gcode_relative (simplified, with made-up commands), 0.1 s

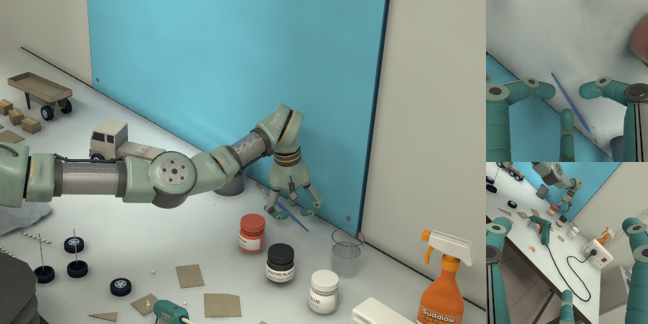R 437 -123 960, 13 99 -7, 98 -12 16, 142, tips 0 -82 147, 71 41 147, -71 41 147. L 552 653 799, 12 14 -98, -63 -76 -19, 33, tips 0 25 132, 21 -12 132, -22 -13 132. Camera 870 -841 1802, -25 83 -50, 95 30 3

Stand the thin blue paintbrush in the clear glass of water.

T2 G91 G1 X-4.9 Y8.3 Z-0.9 A0.4 B-0.3 C0.5 S33.5
